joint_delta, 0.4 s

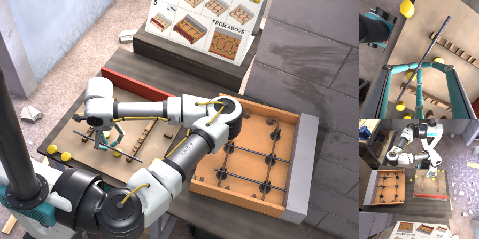R joints 95 24 -98 135 84 -85 115, 377 32 32, 0 0 -100, 100 -6 0, 11, tips 0 -11 200, 10 7 199, -10 7 199. Torso joints 282. Base. Camera -236 -400 1243, 55 16 -82, 37 -93 6

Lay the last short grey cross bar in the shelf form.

R500500500500500500500489t500500500i493496500m507496500 B500500500
